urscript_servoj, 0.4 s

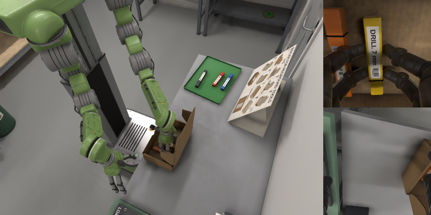R joints 42 -31 69 77 140 138 -13, 392 -410 949, 24 6 -97, -24 97 0, 126, tips 19 -74 147, 18 74 147, -18 74 147, -18 -74 147. L joints -43 24 30 32 33 -105 -15, 472 -163 820, 0 0 -100, 2 100 0, 17, tips 19 13 146, 18 -20 146, -18 -18 145, -18 16 144. Torso joints 759. Base. Camera 738 -583 1900, -31 47 -83, 90 44 -9
servoj([0.7316, -0.5334, 1.2128, 1.3486, 2.4411, 2.4010, -0.2336]) # right
rq_move(0) # right
set_thumb([0.019, -0.074, 0.147]) # right
set_index([0.018, 0.074, 0.147]) # right
set_middle([-0.018, 0.074, 0.147]) # right
set_ring([-0.018, -0.074, 0.147]) # right
servoj([-0.7432, 0.4262, 0.5315, 0.5594, 0.5761, -1.8309, -0.2673]) # left
rq_move(221) # left
set_thumb([0.019, 0.013, 0.146]) # left
set_index([0.018, -0.020, 0.146]) # left
set_middle([-0.018, -0.018, 0.145]) # left
set_ring([-0.018, 0.016, 0.144]) # left
set_torso([0.759])
set_base([0.000, 0.000, 0.0000])

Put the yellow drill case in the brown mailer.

servoj([0.7317, -0.5322, 1.2129, 1.3473, 2.4409, 2.4014, -0.2340]) # right
set_thumb([0.019, -0.074, 0.146]) # right
servoj([-0.7451, 0.4286, 0.5279, 0.5575, 0.5723, -1.8283, -0.2664]) # left
rq_move(206) # left
set_thumb([0.019, 0.015, 0.146]) # left
set_index([0.018, -0.026, 0.146]) # left
set_middle([-0.018, -0.021, 0.145]) # left
set_ring([-0.018, 0.017, 0.143]) # left
set_base([0.000, 0.000, 0.0001])
